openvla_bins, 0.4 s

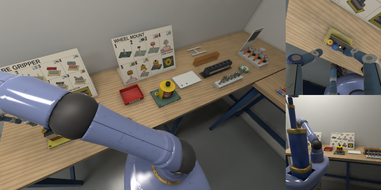R -446 88 488, 0 59 80, 92 -32 23, 60, tips 0 -38 147, 33 19 146, -33 18 146. Base. Head -14 54. Camera 666, 0 -59 -81

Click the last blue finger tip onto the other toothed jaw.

done
